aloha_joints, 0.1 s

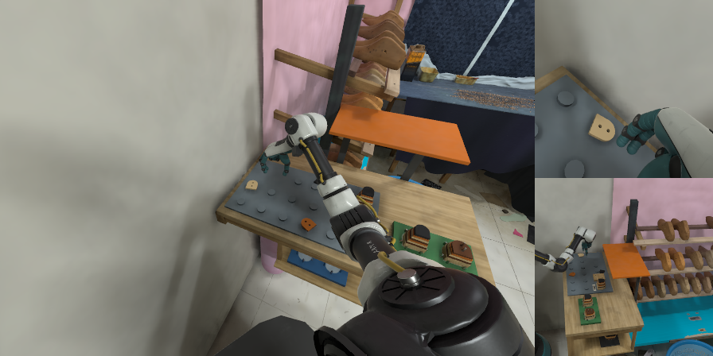R joints 33 33 86 56 -91 -36, 544 -375 106, 0 0 -100, 77 64 0, 56, tips 15 11 124, 24 82 125, 6 82 125, -10 40 66, -22 39 60. Torso joints 457. Base. Head -31 44. Camera 63 -48 624, 62 -38 -69, -52 -85 0
[0.584, 0.583, 1.501, 0.972, -1.586, -0.629, 0.59, 0.015, 0.011, 0.124, 0.024, 0.082, 0.125, 0.006, 0.082, 0.125, -0.010, 0.040, 0.066, -0.022, 0.039, 0.060, 0.457, 0.000, 0.000, 0.000, -0.549, 0.760]

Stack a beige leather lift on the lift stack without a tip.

[0.582, 0.585, 1.503, 0.975, -1.584, -0.628, 0.59, 0.014, 0.010, 0.124, 0.024, 0.083, 0.125, 0.006, 0.083, 0.125, -0.010, 0.040, 0.065, -0.021, 0.039, 0.059, 0.457, 0.000, 0.000, 0.078, -0.549, 0.760]
